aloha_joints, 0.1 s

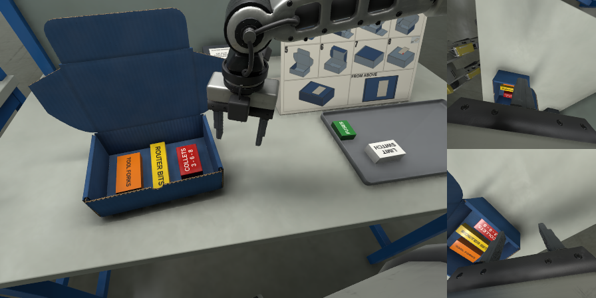R joints 110 41 -113 114 -80 75 -80, 395 -149 114, 0 1 -100, -52 -85 0, 69. L joints 118 59 -116 83 -56 84 -73, 477 310 203, -2 -35 -94, 100 -6 0, 0. Torso joints 417. Base. Head -18 50. Camera 113 -24 435, 61 -20 -77, -31 -95 0
[2.052, 1.023, -2.016, 1.440, -0.986, 1.472, -1.281, 0.00, 1.915, 0.715, -1.972, 1.991, -1.397, 1.310, -1.394, 0.63, 0.417, 0.000, 0.000, 0.000, -0.316, 0.871]

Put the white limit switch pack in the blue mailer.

[2.053, 1.023, -2.016, 1.441, -0.987, 1.472, -1.280, 0.00, 1.947, 0.934, -2.016, 2.077, -1.440, 1.341, -1.308, 0.63, 0.417, 0.000, 0.000, 0.000, -0.316, 0.871]
